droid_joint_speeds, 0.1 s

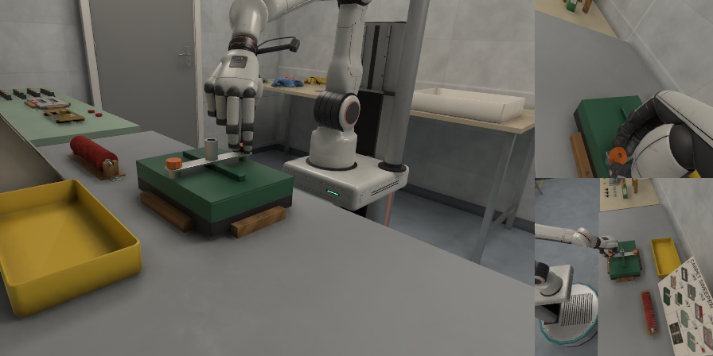R joints 1 -11 122 20 52 -74, 521 93 937, 1 -1 -100, 77 64 0, 21, tips 21 45 176, 34 87 178, 8 86 178, -14 61 79, -31 60 72. Torso joints 361. Camera 1016 686 1145, -65 -67 -35, -73 68 4

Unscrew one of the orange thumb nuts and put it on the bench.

[0.18, 0.40, -0.40, -0.01, 0.92, -1.49, 0.96, 0.000, 0.000, 0.000, 0.000, 0.000, 0.000, 0.000, 0.000, 0.000, 0.000, 0.000, 0.000, 0.000, 0.000, 0.000, 0.000]
